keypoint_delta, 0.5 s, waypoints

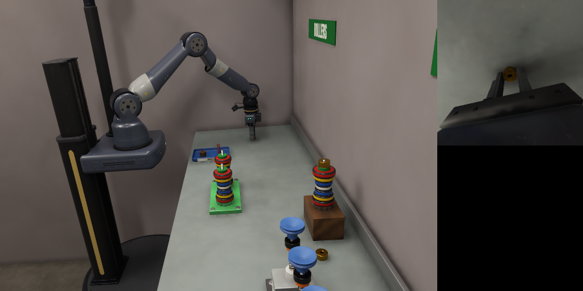R 115 564 1551, 1 100 0, 21 0 98, 29. Base. Camera 580, -3 36 93, 100 9 0

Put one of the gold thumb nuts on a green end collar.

R489466454501499508497500491 B500500500
